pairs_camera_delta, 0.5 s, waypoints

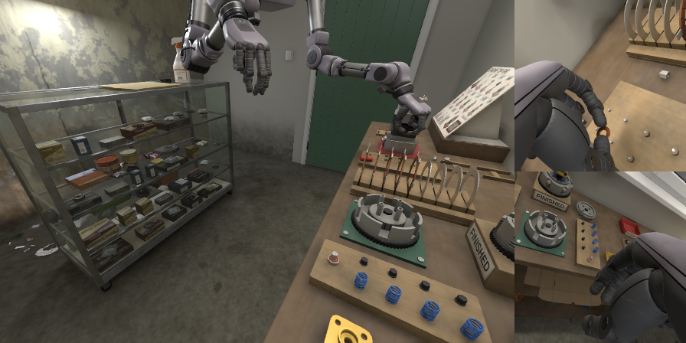R -7 -196 499, -1 89 46, 55 39 -74, 24, tips 15 27 124, 22 66 126, 5 66 125, -11 41 66, -27 38 60. L 533 -131 762, 0 90 44, -53 -37 76, 3, tips 15 -32 108, 22 -55 110, 5 -45 63, -12 -42 57, -28 -40 51. Base. Camera 1143, 1 -89 -46

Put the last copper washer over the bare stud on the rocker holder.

R: position x=+0 y=-1 z=+0 rotation rx=-0.1 ry=+0.0 rz=+0.0 grip=+1 thumb thumb_x=+0 thumb_y=-1 thumb_z=+0 index index_x=+0 index_y=+0 index_z=+0 middle middle_x=+0 middle_y=+1 middle_z=-1 ring ring_x=+0 ring_y=+0 ring_z=+0 little little_x=+0 little_y=+0 little_z=-1 | L: position x=+25 y=-131 z=+8 rotation rx=+0.3 ry=-5.4 rz=-2.7 grip=-3 thumb thumb_x=+1 thumb_y=-6 thumb_z=-2 index index_x=+0 index_y=+6 index_z=-3 middle middle_x=+0 middle_y=+0 middle_z=+0 ring ring_x=+0 ring_y=+0 ring_z=+0 little little_x=+0 little_y=+0 little_z=+0 | base forward=+0 left=+0 turn_left=+0.0
